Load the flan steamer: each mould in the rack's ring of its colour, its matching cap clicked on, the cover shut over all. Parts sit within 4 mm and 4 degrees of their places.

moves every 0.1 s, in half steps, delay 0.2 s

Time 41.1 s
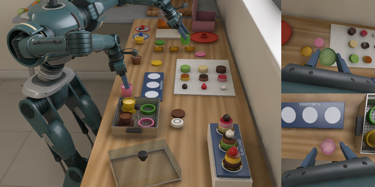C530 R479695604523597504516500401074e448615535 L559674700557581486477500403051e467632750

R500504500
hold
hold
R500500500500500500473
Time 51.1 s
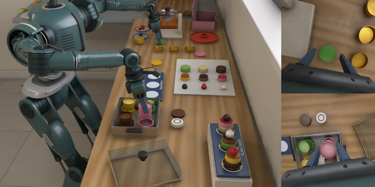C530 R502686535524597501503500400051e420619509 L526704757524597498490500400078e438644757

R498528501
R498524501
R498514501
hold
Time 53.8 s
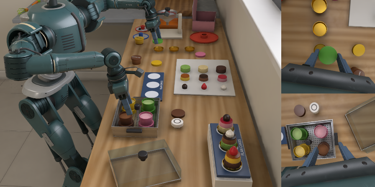C530 R483679528524597501503500400065e398617502 L520689714523597492466500406057e445641757

L482494373498522501500
L484494372498520501500
L484494375498520501500
L482492373498520501500
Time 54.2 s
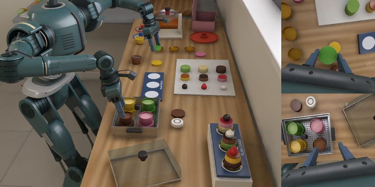C530 R480679527524597501503500400065e396618501 L517687686521597489451501413057e464633752

L482492373500520500500
L484492375499520498500e599458414
L484492372497520499500e592458400
L484492372498520501500e583462389
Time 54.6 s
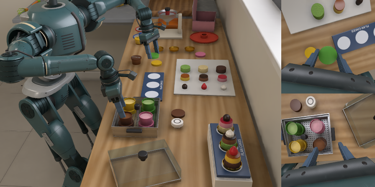C530 R480679527524597501503500400065e396618501 L513686658519597486439501421057e487624736

R500500500 L481494372498520501500e572468380
L482492373500520500500
L484492375499522498500
L484492372497522499500
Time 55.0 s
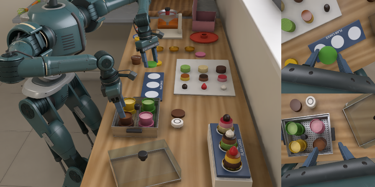C530 R480679527524597501503500400065e396618501 L510684633517597483429500430057e501618716

L484492372498520501500
L484492372500520500500e512496378
L484492372499520498500e500496379
L485492374499520498500e491502382
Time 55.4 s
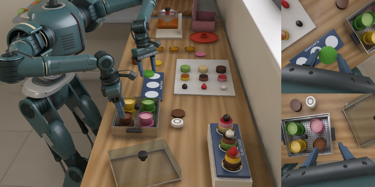C530 R480680527524597501503500400065e396618501 L506682605514597481419500442057e509616689

L486492386497520499500e485508395
L489494409497516499500e483508418
L494496439499510498500
L499498472
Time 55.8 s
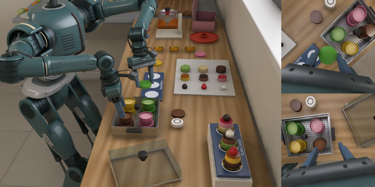C530 R480679527524597501503500400065e396618501 L502681576510597479410500456057e506617659

hold
hold
hold
hold
